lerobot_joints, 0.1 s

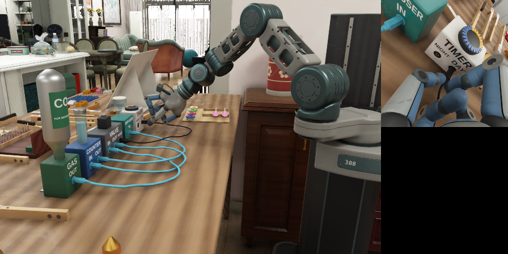R joints 45 74 44 94 -28 3 62, 46 -689 37, 15 -71 -68, -98 -20 0, 2, tips 0 -10 156, 21 0 125, 0 11 159, 24 0 98. Torso joints 519. Base. Camera 1103 -115 380, -89 -35 -29, -37 93 0
{"j1.pos": 44.7, "j2.pos": 73.8, "j3.pos": 43.5, "j4.pos": 94.1, "j5.pos": -28.0, "j6.pos": 2.8, "j7.pos": 61.7, "grip.pos": 1, "thumb_x.pos": 0.0, "thumb_y.pos": -9.9, "thumb_z.pos": 156.5, "index_x.pos": 21.0, "index_y.pos": 0.0, "index_z.pos": 124.5, "middle_x.pos": 0.0, "middle_y.pos": 11.4, "middle_z.pos": 158.7, "ring_x.pos": 23.5, "ring_y.pos": 0.0, "ring_z.pos": 98.4, "t1.pos": 519.4, "forward.pos": 0.0, "left.pos": 0.0, "turn_left.pos": 0.0}

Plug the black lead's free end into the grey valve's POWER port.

{"j1.pos": 44.9, "j2.pos": 72.8, "j3.pos": 43.9, "j4.pos": 93.1, "j5.pos": -27.5, "j6.pos": 3.1, "j7.pos": 62.5, "grip.pos": 0, "thumb_x.pos": 0.0, "thumb_y.pos": -4.0, "thumb_z.pos": 153.8, "index_x.pos": 21.2, "index_y.pos": 0.0, "index_z.pos": 124.8, "middle_x.pos": 0.0, "middle_y.pos": 1.9, "middle_z.pos": 154.5, "ring_x.pos": 23.7, "ring_y.pos": 0.0, "ring_z.pos": 97.9, "t1.pos": 519.4, "forward.pos": 0.0, "left.pos": 0.0, "turn_left.pos": 0.0}
